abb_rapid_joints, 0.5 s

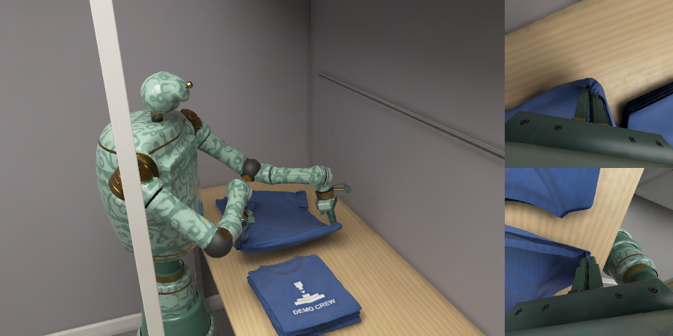R joints 54 4 -86 102 103 -127 173, 264 42 126, -10 -7 -99, -52 -84 11, 3. L joints 48 12 -26 61 54 -100 39, 613 228 123, 27 -2 -96, -13 -99 -2, 4. Torso joints 428. Base. Camera 653 -1358 1072, -20 89 -41, 98 20 -4
T_ROB_R: MoveAbsJ [53.6,3.8,-86.1,102.4,102.5,-127.2,172.5], vmax, fine, tool0;
T_ROB_R: g_MoveTo 3.1;
T_ROB_L: MoveAbsJ [47.6,12.4,-25.6,60.9,54.2,-100.3,38.7], vmax, fine, tool0;
T_ROB_L: g_MoveTo 4.4;
Set_torso [427.6];
Set_base [0.0,0.0,0.0];

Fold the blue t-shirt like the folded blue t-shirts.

T_ROB_R: MoveAbsJ [55.0,3.8,-87.3,102.3,103.8,-125.7,172.6], vmax, fine, tool0;
T_ROB_R: g_MoveTo 0.3;
T_ROB_L: MoveAbsJ [47.6,12.1,-25.2,61.4,53.6,-100.9,41.5], vmax, fine, tool0;
T_ROB_L: g_MoveTo 6.4;
Set_base [0.0,-0.1,0.0];
